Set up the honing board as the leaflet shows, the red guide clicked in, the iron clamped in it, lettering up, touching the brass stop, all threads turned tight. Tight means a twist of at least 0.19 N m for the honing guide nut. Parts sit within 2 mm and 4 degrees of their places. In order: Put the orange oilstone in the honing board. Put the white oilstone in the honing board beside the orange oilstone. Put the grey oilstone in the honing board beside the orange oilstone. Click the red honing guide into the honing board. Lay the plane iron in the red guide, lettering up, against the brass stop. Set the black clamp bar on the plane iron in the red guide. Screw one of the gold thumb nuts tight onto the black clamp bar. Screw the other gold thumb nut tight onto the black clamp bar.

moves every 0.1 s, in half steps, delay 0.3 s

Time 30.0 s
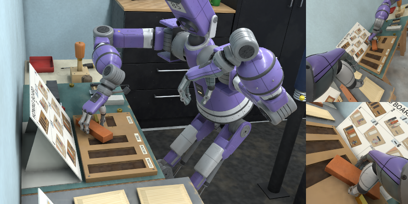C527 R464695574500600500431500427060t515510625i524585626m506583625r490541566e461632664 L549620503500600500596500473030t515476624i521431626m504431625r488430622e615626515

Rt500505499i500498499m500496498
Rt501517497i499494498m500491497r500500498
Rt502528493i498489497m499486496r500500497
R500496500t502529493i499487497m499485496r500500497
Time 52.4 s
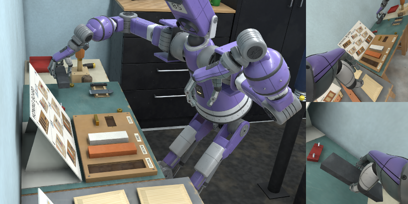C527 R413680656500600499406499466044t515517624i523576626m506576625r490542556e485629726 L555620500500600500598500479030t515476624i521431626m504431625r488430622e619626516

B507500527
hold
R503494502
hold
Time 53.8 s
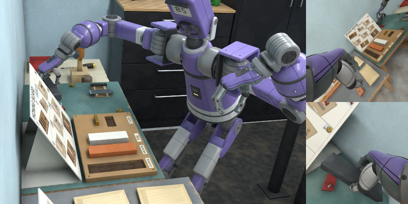C527 R408680626500600500413500451044t515517624i523576626m506576625r490542556e467629705 L572620494500600500600500495030t515476624i521431626m504431625r488430622e635626520

R614492525498472499500
R616494512500470500500
R605496478501468498500e524506521
R594496444499466497500e488504492
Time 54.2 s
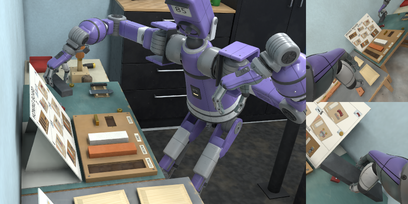C527 R423675630500600499420499439044t515517624i523576626m506576625r490542556e477629715 L572620494500600500600500495030t515476624i521431626m504431625r488430622e635626520

R574496413499468497500
R562498399499470497500t501530493i499484497r500501499
R553498391499472497500
R550496391498472499500
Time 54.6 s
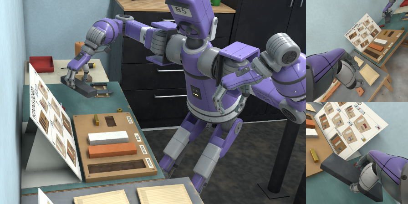C527 R441675626500600499434499425044t515516624i523576626m506576625r490542556e480630717 L573620494500600500600500495030t515476624i521431626m504431625r488430622e635626520

R550494391500472500500
R549496393500474500500e435486400
R549496393498474499500e446484395
R548494395498474499500e456486395
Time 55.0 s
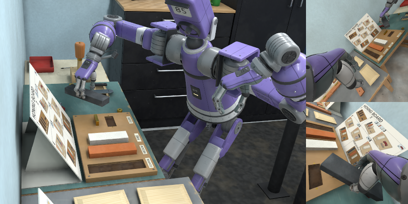C527 R453675605501600499451500413044t514516625i524575626m506576625r490543555e465628702 L572620494500600500600500495030t515476624i521431626m504431625r488430622e635626520

R550496396498472499500e465492389
R549494393498472499500e472492389
R549496393500474500500e481496383
R549494393500474500500t504530492e491494382
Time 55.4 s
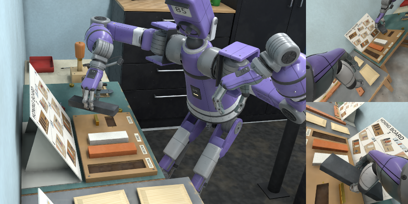C527 R463675583502600500468500405044t514516625i524575626m506576625r490543555e454626680 L572620494500600500600500495030t515476624i521431626m504431625r488430622e635626520

R551494394497474501500e500494386
R551496394498472499500e508498389
R548494395498474499500e516502392
R548498395498474499500e524502395
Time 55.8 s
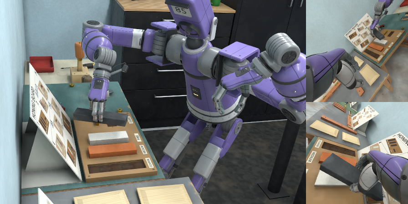C527 R474675558503600501489501401044t514516625i524575626m506576625r490543555e450624650 L572620494500600500600500495030t515476624i521431626m504431625r488430622e635626520

R546510398497472501500e531508398
R543530406497472501500e536524406
R537556421498472499500e535542420
R527574439498476499500e533550438
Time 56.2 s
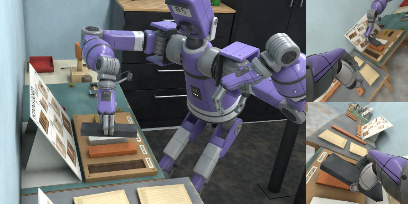C527 R485675537503600501508501400044t515516625i524575626m506576625r490543555e454625628 L572620494500600500600500495030t515476624i521431626m504431625r488430622e635626520

R514566466500484500500e523542463
R505542486497492501500e511526484
R499520497497498501500
hold
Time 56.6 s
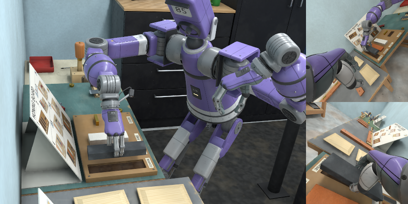C527 R492688522504600502527501404044t515517625i524576626m506576625r490543555e461634614 L572620494500600500600500495030t515476624i521431626m504431625r488430622e635626520

R499496502
hold
hold
R502498501
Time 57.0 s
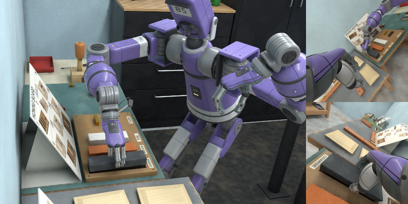C527 R492693521503600501529500404044t515517625i524575626m506576625r490543555e462636614 L572620494500600500600500495030t515476624i521431626m504431625r488430622e635626520

R502504501500502500500
R502508501
R502508501
R498504499
R497502501
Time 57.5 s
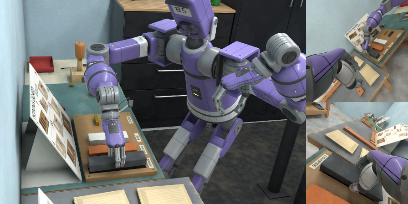C527 R492694521503600501528500404044t515517625i524575626m506576625r490543555e462637614 L573620494500600500600500495030t515476624i521431626m504431625r488430622e635626520

R497500501499500502500
R499502502498500503500
R502504501498500503500
R502504501498500503500
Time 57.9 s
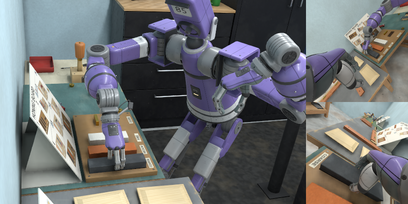C527 R492695521503600501528500404044t515517625i524575626m506576625r490543555e462638614 L572620494500600500600500495030t515476624i521431626m504431625r488430622e635626520

R502502501
hold
hold
R502500501t501515497i499492498m500493498
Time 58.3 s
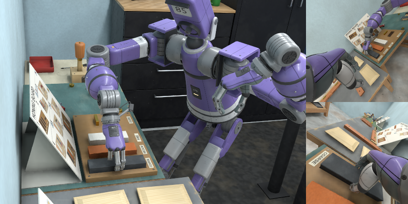C527 R492697521501600499528499404044t515517625i524575626m506576625r490543555e462638614 L573620494500600500600500495030t515476624i521431626m504431625r488430622e635626520

R502498501t501500500i500499500m500499500
Rt500499500i500501500m500501500
Rt500499500i500502500m500502500
Rt500499500i500502500m500502500
Rt500498500i500502500m500502500
Rt500493500i500507500m500507500r500498504
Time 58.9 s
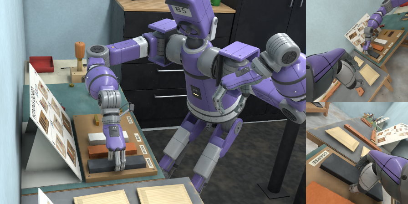C527 R492697521501600499528499404048t515514625i524578626m506578625r490543555e462638614 L573620494500600500600500495030t515476624i521431626m504431625r488430622e635626520

Rt500493500i500508500m500508500r500497506
Rm500505500r500498508
R498498499t500505500i500497500m500496500r500499507
R500480500t500505500i500497500m500495500
R499458504t500505500i500497500m500495500
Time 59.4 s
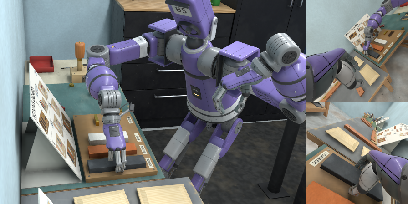C527 R492697521501600499528499404064t515507625i524586626m506586625r490540562e462638614 L573620494500600500600500495030t515476624i521431626m504431625r488430622e635626520

R490440525500496500500t500504500i500496500m500496500
R479438551502492501500e470462550
R468456578502488501500t500503500i500499500e463472572
R465482597500488500500t501512499i499495499m500494499r500500498e461488592
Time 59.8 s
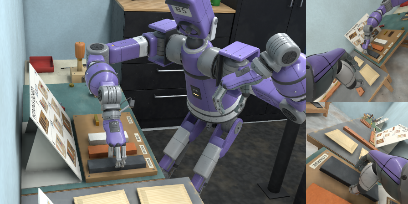C527 R492689523501600499529499404052t515513625i524582626m506580625r490540566e460635616 L573620494500600500600500495030t515476624i521431626m504431625r488430622e635626520

R462500605501488498500t500501500i500499500m500501500r500500501e465502600
R461502607501488498500t500497500m500502500r500500501e472502604
R459504605503488499500r500500501
R459502605502488501500
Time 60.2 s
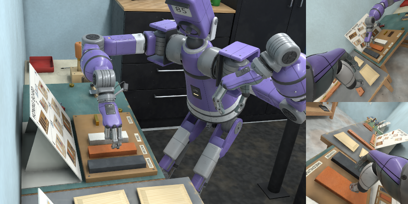C527 R485683540500600499536499407040t515521624i523577625m506575625r490540565e452631634 L573620494500600500600500495030t515476624i521431626m504431625r488430622e635626520

R461502607503488499500
R460500608501488498500
R462502605501488498500
R460502604503488499500e515494598
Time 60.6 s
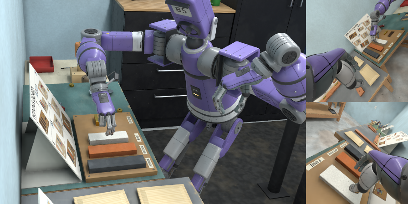C527 R476684562500600499544499410048t515515624i524578626m506579625r490540566e449632656 L573620494500600500600500495030t515476624i521431626m504431625r488430622e635626520

R460502604503486499500e521490597
R458502604502486501500
R448502598500488500500
R434502593501488498500
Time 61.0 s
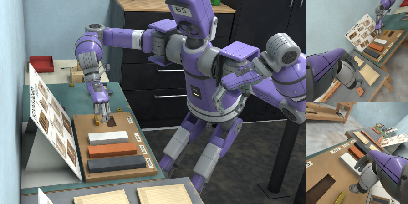C527 R468684583500600499551499414048t515515624i524578626m506579625r490540566e452631676 L573620494500600500600500495030t515476624i521431626m504431625r488430622e635626520

R424502576503486499500
R411502563503486499500
R398500546503488499500
R391500535502488501500
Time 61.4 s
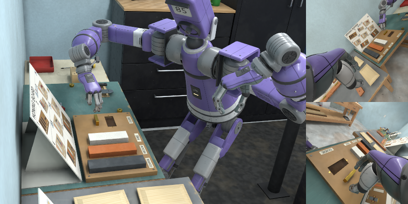C527 R456684602500600499559499419048t515515624i524578626m506579625r490540566e458631690 L573620494500600500600500495030t515476624i521431626m504431625r488430622e635626520

R391502527502488501500e483498461
R394504524502488501500
R400514521502488501500
R414530519502488501500
